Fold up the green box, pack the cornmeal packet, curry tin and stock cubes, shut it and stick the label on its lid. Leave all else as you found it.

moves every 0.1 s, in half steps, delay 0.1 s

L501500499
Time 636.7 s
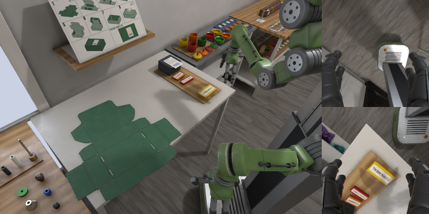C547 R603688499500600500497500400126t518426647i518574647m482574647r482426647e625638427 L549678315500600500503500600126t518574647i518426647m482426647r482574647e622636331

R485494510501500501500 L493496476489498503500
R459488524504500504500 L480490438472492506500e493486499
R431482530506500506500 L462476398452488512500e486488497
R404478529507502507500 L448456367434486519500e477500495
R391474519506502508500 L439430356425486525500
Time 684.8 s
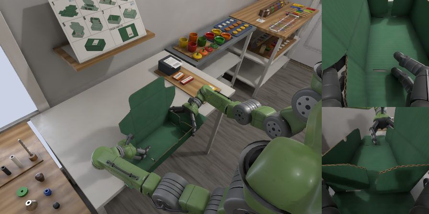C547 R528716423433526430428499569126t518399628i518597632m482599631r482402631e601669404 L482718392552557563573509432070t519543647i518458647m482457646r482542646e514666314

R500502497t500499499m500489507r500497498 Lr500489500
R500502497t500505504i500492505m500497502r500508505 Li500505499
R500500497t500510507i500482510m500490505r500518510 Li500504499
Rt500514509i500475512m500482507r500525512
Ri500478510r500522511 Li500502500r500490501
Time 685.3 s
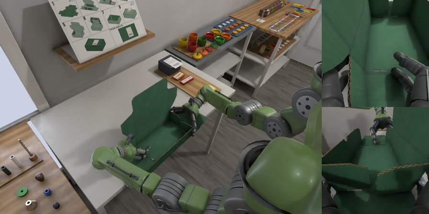C547 R529716423433526430428500569126t518404631i518591636m482586639r482406634e602669403 L483718392552557563573509432067t519543647i518461646m482457646r482542646e514667314

Rt500506504i500483507m500485506r500520510 Li500498501
R497502494t500505503r500521510 Li500496501r500491501
Ri500486506 Li500496500
L503516494i500497500r500491501
L487498470501498499500
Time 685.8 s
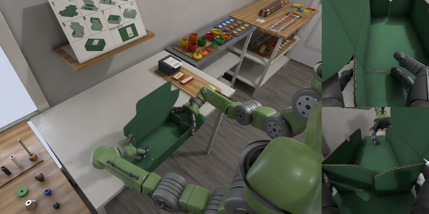C547 R529715423433526430428500569126t518410635i518583639m482582640r482409635e602669403 L483718392552557563572509432069t519543647i518458647m482457646r482541647e514666314

L467478442501494493500r500492501
L449460433504486490500r500501500
Rr500522510 L443460433504478487500r500507499
L437476444504470487500r500508499
L432492458506462489500r500506499
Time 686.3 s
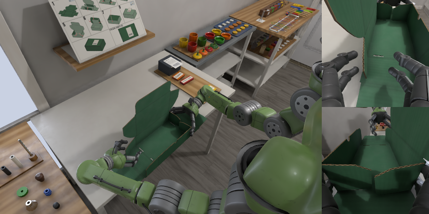C547 R528715423433526430428500569126t518410635i518583639m482582640r482409636e602669403 L468710377546551572583502445070t519543647i518457647m482457646r482539647e511664305

L429510475508458491500
Ri500487506 L426522492511458494500r500502500
Rt500504502 L431528516513466496500
L441528540516474496500
L464520560514484497500
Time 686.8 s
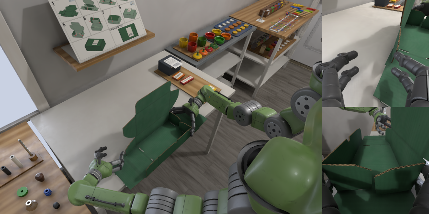C547 R528715423433526430428500569126t518410635i518583639m482582640r482409636e602669403 L449715378523539589597500475070t519543647i518457647m482457646r482543646e505666303

L491514567513494498500
L522510561510506499500
L546504548507516499500
L555500518503528500500
Rm500485506 L555498490501536501500
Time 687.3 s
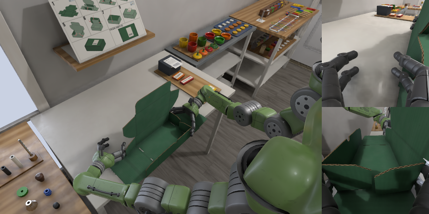C547 R528715423433526430428500569126t518410635i518583639m482582640r482409636e602669403 L455717391533531589594500466070t519543647i518457647m482457646r482543647e500664310

L562500483500534500500
L568500485500526500500
Rr500523511 L551500491500516500500
hold
Lt500503500
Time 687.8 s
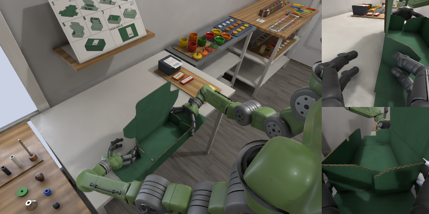C547 R528715423434526430427499569126t518410634i518582640m482582641r482409635e602669403 L468717388549531581585501448067t518540646i518457647m482457646r482543647e501664311

Ri500488506 L501498499t500504500
Ri500488505m500487505r500524511
R501498499500500500500 Lt500504501
Ri500488505 Lt500504501
Ri500489505
Rr500525511 Lt500503500
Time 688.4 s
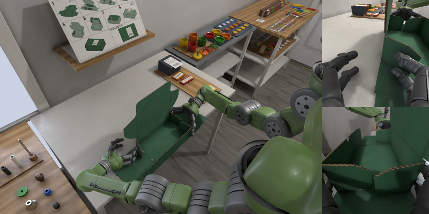C547 R528715423434526430427499568126t518410634i518582640m482582641r482409635e602669403 L467717388550531581585500448070t519543647i518457647m482457646r482543647e501664311

Ri500490505m500488505r500522511
Rt500502501i500496502m500495502r500510505 L507498499
Rt500499500i500499500m500501500r500499500 L514498497
Rt500499499i500500499m500501499r500499499 L520500500500498500500
Rt500499499i500501499m500501499r500499499 L523500503501496499500
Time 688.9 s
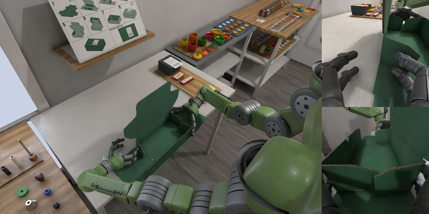C547 R528715423434526430427499568126t518408633i518583639m482583640r482406634e602669403 L469717388549531581586500448071t518544647i518457647m482457646r482543647e504665310

L524498507504496499500
L526498514504494499500t500501500
L527500529506484497500
L531500545508472497500
Ri500497502 L522500549507470499500t500500499
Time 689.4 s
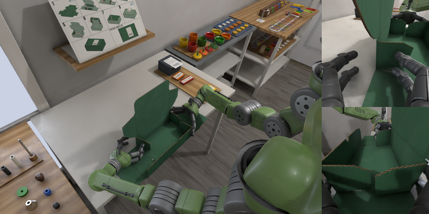C547 R528715423434526430427500569126t518407632i518587637m482585639r482406633e602669403 L476718395539527588591500459071t518545647i518457647m482457646r482543647e516672308

L506498548504476499500
Ri500495503r500501501 L497498534503484500500t500499500
hold
Ri500494504
Ri500494504m500498501r500502501 Lt500499500
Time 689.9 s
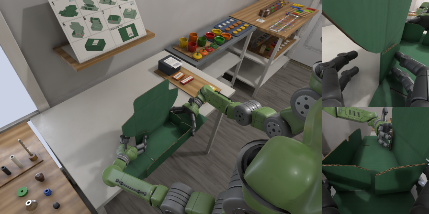C547 R528715423433526430428500569126t518407632i518587637m482585639r482405633e602669403 L476718402528525593596501471071t518544646i518457647m482457646r482543647e521674308

Ri500493503m500499500 L501498499t500498500
Rt500501500i500493503
Ri500493503r500502501 L501498499
R504496496500500500500i500494503 L503496497
Rr500502501
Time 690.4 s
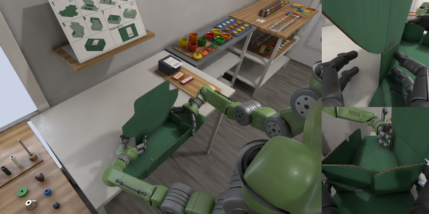C547 R529715423433526430428500569126t518407632i518585638m482584639r482406634e602669402 L476717402528525593596501471070t518543646i518457647m482457646r482543647e522674308

R503498497500500500500t500501501r500502501
R501498499
Ri500494504 Lt500499501
hold
hold
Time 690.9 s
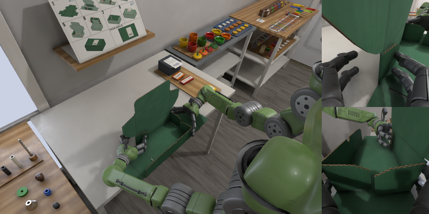C547 R529715423433526431428500569126t518408632i518585638m482584639r482407634e602669402 L476717402528525593596501471070t518543647i518457647m482457646r482543647e522674308

hold
hold
Rt500495498i500503499m500503500 L477496463497514500500t500503499i500496500m500496500r500504500
Ri500505498r500501501 L451492430494526503500t500510499i500490500m500490500r500510500
Rm500501501 L441484420490522507500t500518499i500485500m500485500r500514500
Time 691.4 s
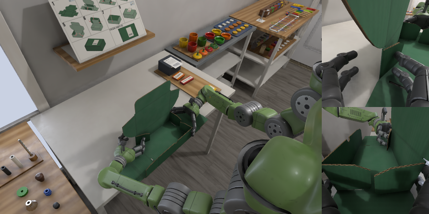C547 R529715423433526430428500569126t518404631i518588637m482587638r482406634e602669402 L472716395536527589593501462077t518547647i518454647m482453647r482547647e514671308

Ri500502499m500496503r500501500 L448480421486514514500t500518500i500483500m500483500r500517500
Rt500506504i500491504m500493503r500509505 L471476421483516526500t500517500i500482500m500482500r500518500
Rt500512507i500482509m500484506r500517509 L495474422482522536500t500514500i500483500m500483500r500517500
Rt500515509i500474511m500476508r500525512 L509472422481526543500t500508500
Rt500512506i500481508 L512474422481528545500
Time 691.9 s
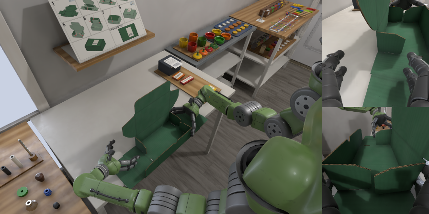C547 R529715422433526430428500569126t518409634i518583640m482582641r482409635e602669402 L465712375541546579584515448126t518572647i518428647m482428647r482572647e510666304

Ri500485506m500478507r500523510 L512476422482528544500t500502500i500499500r500501500
Ri500486506 L511476424483530543500t500501500
L512478428483532543500
L514482432485532541500
L514488443489536537500
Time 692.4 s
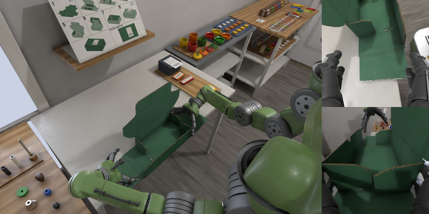C547 R529715423433525430428500569126t518410635i518581640m482581641r482409636e602669403 L468706353533575557553536423126t518574647i518426647m482426647r482574647e522665298

L514496457493540533500
Rt500509505i500487505r500523510 L512504470497544528500
L514508477500548525500
L513510479500548525500
Ri500488505m500477508r500524511 L514510480500548525500
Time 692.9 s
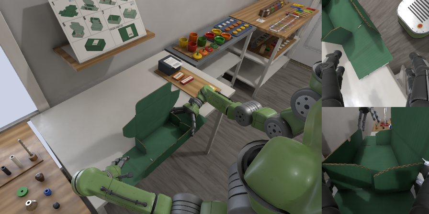C547 R529715423433526430428500569126t518410635i518581640m482581641r482409636e602669403 L471708344531585543507543410126t518574647i518426647m482426647r482574647e525666298

Re500502500 L515510479500548525500e514496500
L515510479500548525500e518492498
L514508480500546525500e521496498
Re499500501 L514508480500546525500e523500497
Ri500489505 L514508480502548524500e525504497
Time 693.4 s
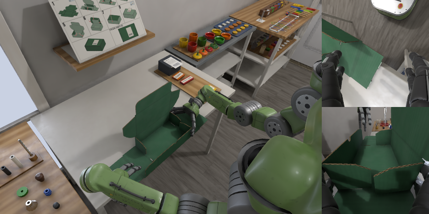C547 R529715423433526430428500569126t518410635i518581640m482581641r482409636e602669402 L474711339526592530457539418126t518574647i518426647m482426647r482574647e531665297

L514510480502548524500e527512496
L517510483500546525500e531518494
Re500498500 L520510489500540523500e532522493
L534510508500528514500e532520495
Ri500490505m500476508 L543512531501514507500
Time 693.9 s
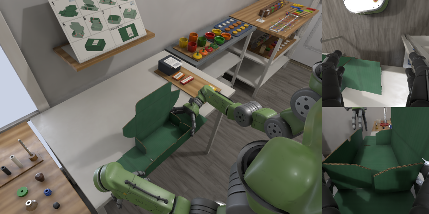C547 R529715423433526430428500569126t518410635i518582640m482581641r482410636e602670402 L478713335517596523424527441126t518574647i518426647m482426647r482574647e538669295

L537508548
L520502556
L493500558
L472500557
L468498561
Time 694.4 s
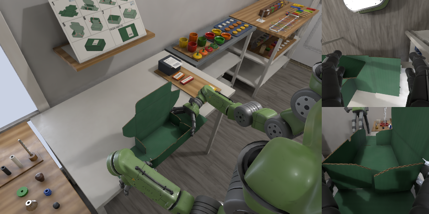C547 R529715423433526431428500570126t518411636i518583640m482582641r482410637e603670402 L481715351516596522421526444126t518574647i518426647m482426647r482574647e537671299

Rt500507504m500474509 L474498558
L486498537m500499499
L497498511
Ri500489505m500473509
hold
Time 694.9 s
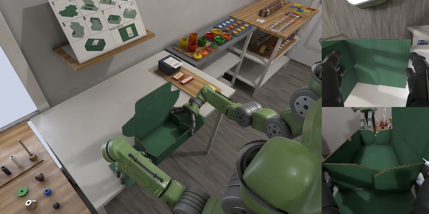C547 R529715423433526431428500570126t518410635i518583640m482582641r482410636e603670402 L478715359516596523421526444126t518574647i518426647m482428647r482574647e532670304

Lm500497499
hold
Rm500472509 Lm500496498
L500500497
R500498497 Lm500496498
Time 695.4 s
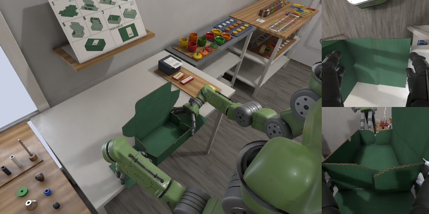C547 R529715423433526431428500570126t518410635i518583640m482582641r482410636e603670402 L478715359516596523422526444126t518574647i518426647m482427647r482574647e532670304

Rt500507503i500490504m500471509
hold
hold
Rt500503502i500496502m500486506r500512506e496486507 L497498509500502500500
Rt500500501i500501500m500500501r500501500 L493498518m500497499
Rt500499499m500501499r500499499 L496498530
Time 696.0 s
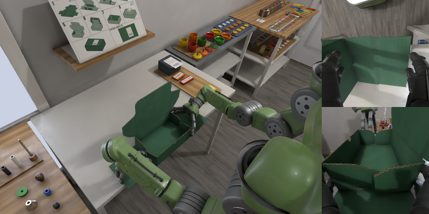C547 R529715423433526431428500570126t518410635i518583639m482582641r482409636e602669402 L477715360516596523421526445126t518574647i518426647m482426646r482574647e531669304

Rt500499499i500501499m500501499r500499499 L505500538500500500500
L513498541m500498500
Rm500499500 L522498538
Ri500498501 L538498535
Ri500497502m500498501 L551498531
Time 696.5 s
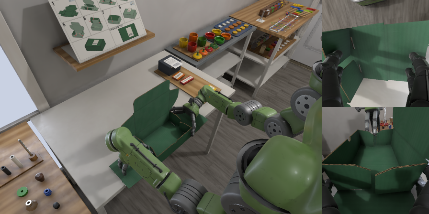C547 R529715423433526430428500569126t518407633i518587637m482585639r482407634e602668403 L481715372516596522421526445126t518574647i518428648m482423646r482574647e530668309

L555498515i500498499m500502501
Ri500496503m500498501r500502501 L551498500i500497498m500503501
Rt500502501 L531500494
Rm500498501 L511500497
Ri500495502r500502502 Li500497499
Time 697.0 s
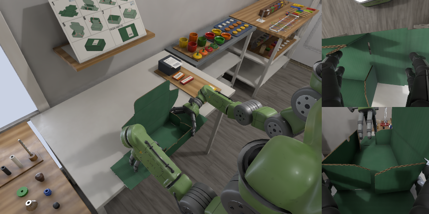C547 R529715423433526430428500569126t518407633i518586638m482584640r482407634e602668403 L491715374516596523421526445126t518574647i518427647m482426647r482574647e536669307

Rt500502501r500503502 L500500497i500497499
Rt500500501i500500501m500501500r500505503 L494498494
Rt500505504i500494504m500492504r500514508 L470494482500498500500
R501498499t500511506i500484507m500482507r500521510 L445490465501494499500
Rt500512507i500478509m500478508r500523511 L437486447503486497500
